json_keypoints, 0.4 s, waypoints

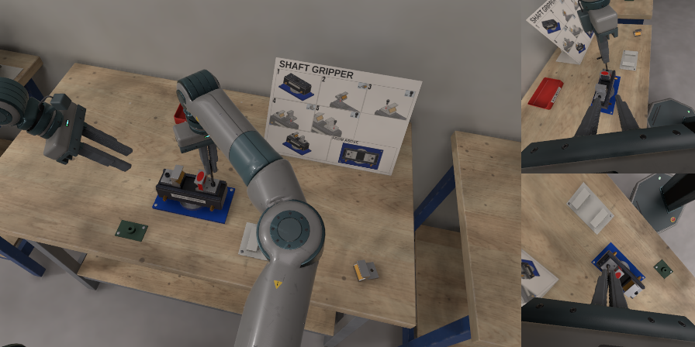R 642 165 189, 0 0 -100, -82 58 0, 5. L 524 321 252, 39 -49 -78, -78 -63 0, 35. Base. Camera 249 -193 941, 49 26 -83, 51 -86 3
{"right": {"points": [641.9, 165.3, 308.8, 652.2, 158.0, 188.9, 631.6, 172.5, 188.8]}, "left": {"points": [476.5, 379.8, 345.3, 502.3, 303.8, 252.0, 544.9, 338.0, 252.0]}, "base": [0.0, 0.0, 0.000]}

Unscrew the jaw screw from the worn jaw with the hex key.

{"right": {"points": [642.0, 165.2, 309.0, 650.4, 168.8, 188.9, 631.8, 161.5, 189.1]}, "left": {"points": [476.1, 379.8, 345.0, 502.3, 303.4, 252.2, 544.8, 337.7, 252.1]}, "base": [0.0, -0.4, 0.000]}
